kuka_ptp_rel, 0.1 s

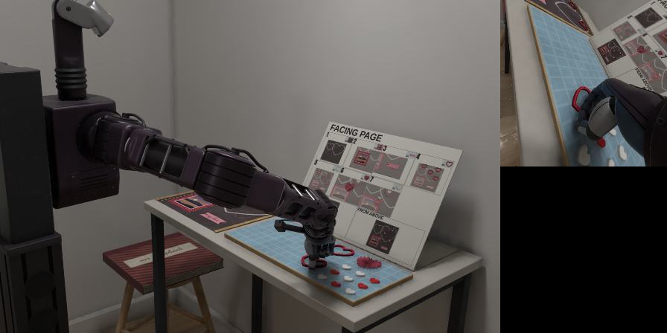R joints 75 92 -100 97 117 -36 -49, 395 -418 10, 0 -1 -100, 83 56 -1, 0, tips 15 30 89, 16 45 91, 6 36 57, -8 34 51, -18 33 47. Torso joints 598. Base. Camera -481 -1122 564, 67 69 -27, 72 -69 1

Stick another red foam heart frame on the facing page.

PTP_REL {A1 0.22, A2 0.25, A3 0.40, A4 0.16, A5 -0.24, A6 -0.60, A7 0.33}
SET_ring({ring_x 0.0, ring_y -0.1, ring_z -1.6})
